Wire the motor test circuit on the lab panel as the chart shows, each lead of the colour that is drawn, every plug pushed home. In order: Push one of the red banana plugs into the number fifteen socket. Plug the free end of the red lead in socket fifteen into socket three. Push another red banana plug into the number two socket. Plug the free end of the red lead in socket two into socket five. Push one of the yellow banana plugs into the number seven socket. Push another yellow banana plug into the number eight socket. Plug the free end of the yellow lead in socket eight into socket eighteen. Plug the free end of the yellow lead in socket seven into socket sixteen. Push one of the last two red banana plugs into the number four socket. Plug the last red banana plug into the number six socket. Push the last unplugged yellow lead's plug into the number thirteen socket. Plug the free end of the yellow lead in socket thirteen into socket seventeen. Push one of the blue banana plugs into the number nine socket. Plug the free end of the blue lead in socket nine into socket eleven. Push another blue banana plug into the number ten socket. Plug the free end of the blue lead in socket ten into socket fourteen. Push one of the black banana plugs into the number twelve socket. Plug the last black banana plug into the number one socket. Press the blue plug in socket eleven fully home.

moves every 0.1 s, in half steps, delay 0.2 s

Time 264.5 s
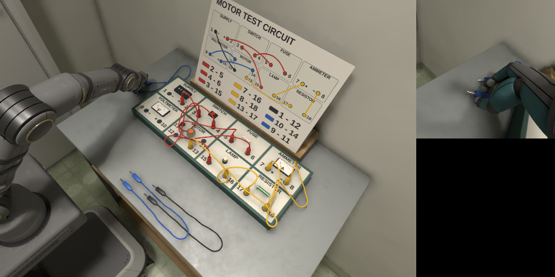C557 R444681416471594516552502585001t512528602i514548604m505536558e423600321

R510502499532502542500t501505499i501494498m500500498e564608438
R506500498519500525500t500503500i500497499m500500498e532564466
Rt500501500i500499500m500501498
Rt499500500i499501500m500501500
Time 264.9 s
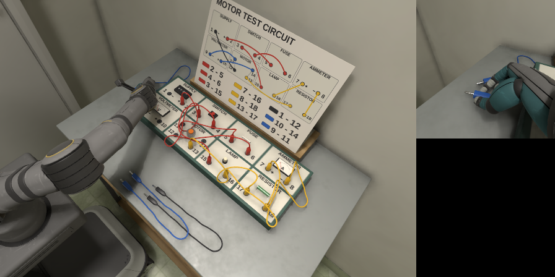C557 R445681417441573536553501585002t513528603i514548604m505537555e441619307

Ri500501500m500500502
Ri500499500m500499503
Ri500499500m500499503
Rm500500503
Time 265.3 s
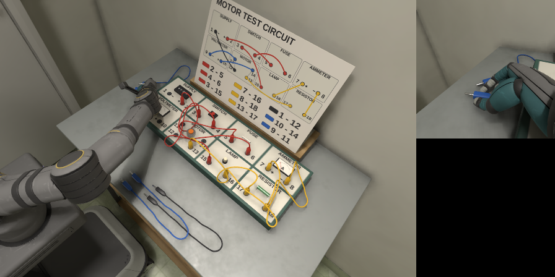C557 R445681417438568538553500585005t512526604i513550604m505538554e443623305

Rt500500501m500500503
R500502502i500500501
Rt500499500m500500502
Rt501500500i500499500
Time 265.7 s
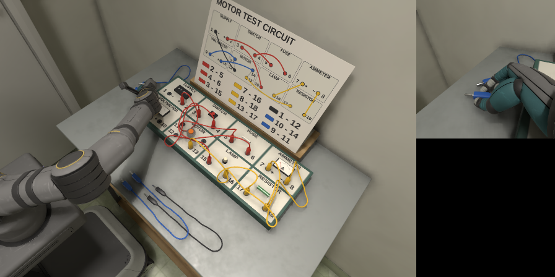C557 R445681417438568538553500585004t512526604i513550605m506537558e443623305

R498502500t500501500i500498500
Ri500498499m500500501
hold
hold
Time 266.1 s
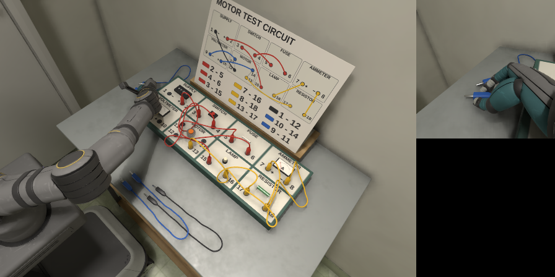C557 R445681417438568538553500585005t513526604i513550606m506537560e443623305

hold
hold
hold
hold
